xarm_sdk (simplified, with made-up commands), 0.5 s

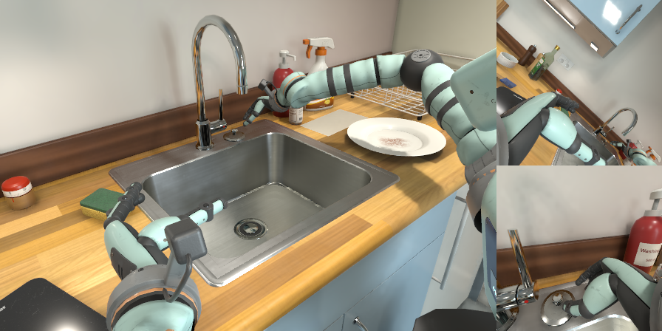R 630 -590 225, 69 19 -70, 26 -96 -1, 19, tips 13 17 105, 13 62 105, 5 36 63. L 530 101 420, -13 -99 -2, -99 13 7, 81, tips 13 10 103, 18 -89 104, 3 -89 105. Camera 377 385 631, 22 -85 -49, -97 -23 -3
right.set_servo_cartesian([629.7, -589.8, 225.5, -179.5, -45.5, 14.9])
right.set_gripper_position(203)
right.move_thumb(12.7, 17.1, 104.6)
right.move_index(12.9, 61.6, 105.2)
right.move_middle(5.4, 36.4, 62.5)
left.set_servo_cartesian([529.6, 101.1, 420.4, 104.2, -86.1, -21.7])
left.set_gripper_position(850)
left.move_thumb(12.7, 10.2, 103.3)
left.move_index(17.8, -89.0, 104.3)
left.move_middle(3.4, -89.4, 105.3)

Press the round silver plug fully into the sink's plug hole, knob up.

right.set_servo_cartesian([643.4, -583.6, 212.9, -179.5, -45.5, 14.8])
right.set_gripper_position(201)
right.move_thumb(12.9, 17.0, 104.6)
right.move_index(12.9, 61.7, 105.2)
right.move_middle(5.3, 37.1, 62.6)
left.set_servo_cartesian([529.7, 101.1, 420.3, 103.9, -86.2, -21.4])
